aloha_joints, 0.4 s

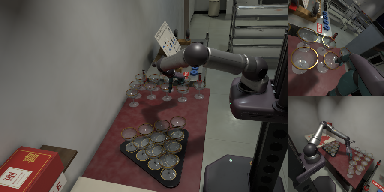R joints -34 65 -61 97 22 56 96, 472 -156 151, -1 -1 -100, -52 -85 1, 94, tips 15 -8 124, 24 101 125, 6 102 125, -10 40 66, -22 39 60. Torso joints 710. Base. Camera 242 1113 960, 28 -78 -56, -96 -27 -9
[-0.602, 1.141, -1.057, 1.698, 0.377, 0.981, 1.673, 0.98, 0.015, -0.008, 0.124, 0.024, 0.101, 0.125, 0.006, 0.102, 0.125, -0.010, 0.040, 0.066, -0.022, 0.039, 0.060, 0.710, 0.000, 0.000, 0.000]

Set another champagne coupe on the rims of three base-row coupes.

[-0.422, 1.190, -1.059, 1.689, 0.433, 0.950, 1.630, 0.98, 0.015, -0.008, 0.125, 0.024, 0.102, 0.125, 0.006, 0.101, 0.125, -0.010, 0.040, 0.066, -0.021, 0.039, 0.059, 0.710, 0.000, 0.000, 0.000]
